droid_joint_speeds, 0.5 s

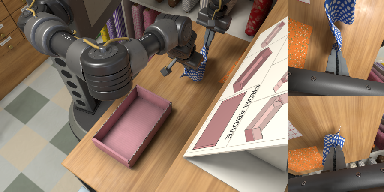R joints 108 29 -108 112 -52 12 100, 497 -87 137, 2 40 -92, -97 21 7, 3. L joints 110 10 -113 91 -62 25 71, 533 52 133, -7 -15 -99, -98 22 3, 3. Torso joints 627. Base. Camera 647 -710 887, -27 49 -83, 92 38 -8

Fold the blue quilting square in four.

[-0.09, -0.07, 0.02, -0.24, -0.11, 0.63, 0.00, 0.99, 0.00, -0.09, -0.03, -0.05, -0.16, 0.28, -0.04, 0.99, 0.000, 0.000, 0.000, 0.000]
